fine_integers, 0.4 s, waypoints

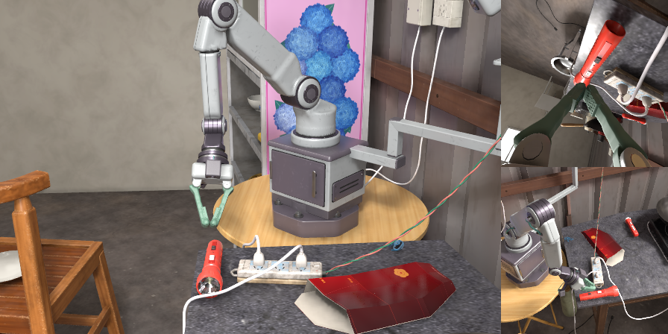R 392 35 103, 48 43 -76, -75 65 -12, 0. Camera 1075 845 603, -66 -67 -34, -70 71 -2
39166,3495,10256,-10722,22099,2382,0

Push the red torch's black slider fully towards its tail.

38808,3447,8930,-9382,22881,3334,50
